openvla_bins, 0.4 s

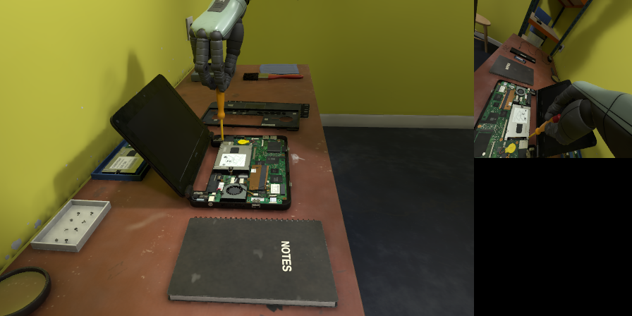R -33 -157 688, -3 90 44, -56 35 -75, 4, tips 20 45 148, 31 66 150, 8 69 149, -14 52 67. Camera 359, -4 -87 -49

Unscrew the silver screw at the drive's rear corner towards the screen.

127 128 128 126 74 99 0 127 127 128 128 128 128 128 128 128 128 128 128
